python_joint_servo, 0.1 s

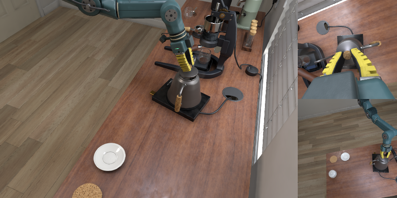R joints -22 -4 58 39 -10 -70 25, 519 100 203, 43 -1 -90, -3 -100 0, 18. Torso joints 515. Base. Camera 650 -652 789, -26 64 -72, 92 39 2
arm.servo_j([-0.378, -0.069, 1.007, 0.685, -0.179, -1.217, 0.432])
arm.gripper.move(0.018)
torso.move(0.515)
base.move(0.000, 0.000, 0.000)

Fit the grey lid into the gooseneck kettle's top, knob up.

arm.servo_j([-0.378, -0.065, 0.995, 0.679, -0.180, -1.204, 0.434])
arm.gripper.move(0.005)
